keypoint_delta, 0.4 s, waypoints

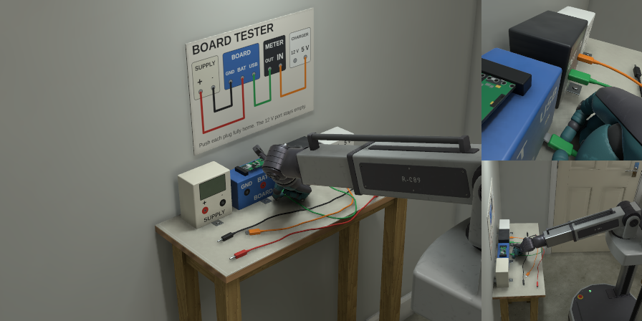R 73 1045 1803, -32 89 31, 79 7 61, 0, tips 18 36 104, 19 59 103, 7 33 76, -8 29 69, -17 31 61. Base. Camera 1041, -2 46 89, 100 4 0

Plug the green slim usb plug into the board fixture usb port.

R501497499500500500500500500t502515491i503485490m500500497r500500497l501500498 B500500500
